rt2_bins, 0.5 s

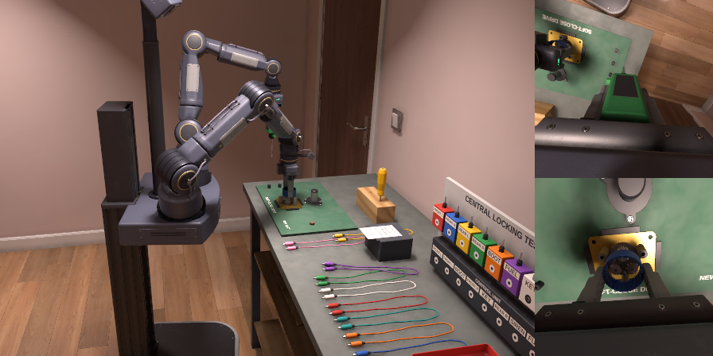R 436 134 63, 0 0 -100, 17 -99 0, 53. L 381 329 286, 0 0 -100, -37 93 0, 42. Base. Camera 271 -1690 830, 4 93 -36, 100 -4 1

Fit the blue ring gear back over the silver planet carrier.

0 127 128 119 128 128 128 154 128 128 128 128 128 128 181 128 128 128
